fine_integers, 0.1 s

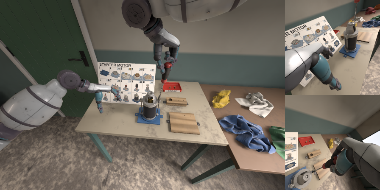R 644 -60 372, -11 -11 -99, 53 -85 4, 11, tips 14 37 152, 24 81 155, 9 56 78. L 617 242 127, -18 -25 -95, -81 58 0, 111, tips 21 8 153, 34 -123 155, 9 -124 154. Base. Camera 204 5 610, 73 7 -68, 9 -100 0
64352,-6030,37226,29408,8423,-2018,1137,1396,3680,15203,2398,8085,15465,894,5629,7841,61694,24247,12678,13071,-25398,1991,11071,2087,751,15289,3359,-12347,15474,895,-12373,15450,0,0,0

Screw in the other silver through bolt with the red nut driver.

64257,-5744,36528,30714,2818,-2350,42,2430,6823,14100,2864,4927,14285,897,5631,7832,61831,24445,12560,13063,-25379,2007,11086,2063,699,15325,3339,-12363,15475,900,-12356,15450,0,0,0
